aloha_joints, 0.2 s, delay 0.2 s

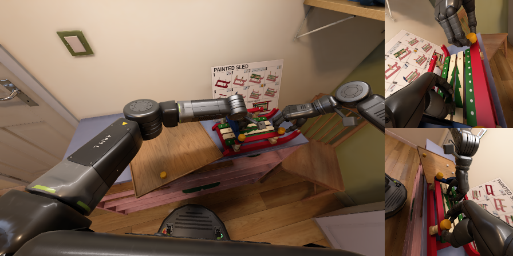R joints 68 70 -65 85 114 -74 -63, 458 -376 137, -1 -1 -100, 31 95 -1, 25, tips 15 29 124, 24 70 126, 7 69 125, -10 40 66, -21 39 59. L joints 80 -8 -92 66 57 -54 38, 499 -214 79, 0 0 -100, -71 70 0, 16, tips 15 -32 124, 23 -63 125, 6 -63 125, -10 -40 66, -21 -39 60. Torso joints 293. Base. Head 3 49. Camera 88 1 579, 63 4 -78, 5 -100 0
[1.399, -0.141, -1.603, 1.147, 0.999, -0.942, 0.665, 0.17, 0.015, -0.032, 0.124, 0.023, -0.063, 0.125, 0.006, -0.063, 0.125, -0.010, -0.040, 0.066, -0.021, -0.039, 0.060, 1.195, 1.222, -1.135, 1.486, 1.984, -1.287, -1.098, 0.26, 0.015, 0.029, 0.124, 0.024, 0.070, 0.126, 0.007, 0.069, 0.125, -0.010, 0.040, 0.066, -0.021, 0.039, 0.059, 0.293, 0.000, 0.000, 0.000, 0.052, 0.849]

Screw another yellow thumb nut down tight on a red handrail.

[1.373, -0.132, -1.623, 1.154, 0.971, -0.920, 0.683, 0.28, 0.017, -0.022, 0.127, 0.024, -0.064, 0.126, 0.006, -0.062, 0.125, -0.010, -0.040, 0.065, -0.021, -0.039, 0.059, 1.148, 1.395, -1.168, 1.839, 1.535, -0.901, -0.095, 0.05, 0.017, 0.049, 0.118, 0.023, 0.058, 0.123, 0.005, 0.059, 0.122, -0.010, 0.040, 0.062, -0.020, 0.039, 0.056, 0.293, 0.000, 0.000, 0.000, 0.053, 0.849]
